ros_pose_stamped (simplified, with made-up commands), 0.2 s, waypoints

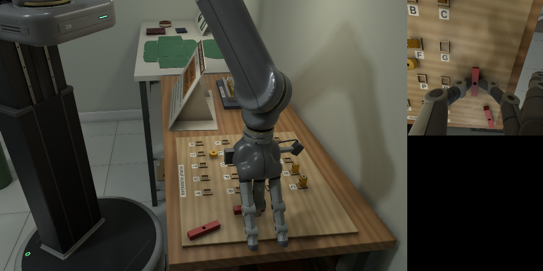R 689 -86 854, 0 0 -100, 59 -81 0, 12, tips 0 -19 176, 30 121 161, 0 16 179, -30 122 160. Base. Camera 842 -622 1372, -38 76 -53, 89 45 0
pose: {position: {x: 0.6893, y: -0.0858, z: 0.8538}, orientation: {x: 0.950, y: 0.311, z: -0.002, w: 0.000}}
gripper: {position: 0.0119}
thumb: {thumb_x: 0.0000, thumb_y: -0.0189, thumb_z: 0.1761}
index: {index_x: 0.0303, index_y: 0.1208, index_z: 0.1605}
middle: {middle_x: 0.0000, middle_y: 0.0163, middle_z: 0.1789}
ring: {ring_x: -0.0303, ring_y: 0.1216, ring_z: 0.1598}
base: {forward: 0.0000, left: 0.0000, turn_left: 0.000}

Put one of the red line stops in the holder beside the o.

pose: {position: {x: 0.6892, y: -0.0859, z: 0.8544}, orientation: {x: 0.952, y: 0.307, z: -0.002, w: 0.000}}
gripper: {position: 0.0000}
thumb: {thumb_x: 0.0000, thumb_y: -0.0139, thumb_z: 0.1732}
index: {index_x: 0.0303, index_y: 0.1218, index_z: 0.1595}
middle: {middle_x: 0.0000, middle_y: 0.0053, middle_z: 0.1738}
ring: {ring_x: -0.0303, ring_y: 0.1216, ring_z: 0.1588}
base: {forward: -0.0002, left: 0.0000, turn_left: 0.001}
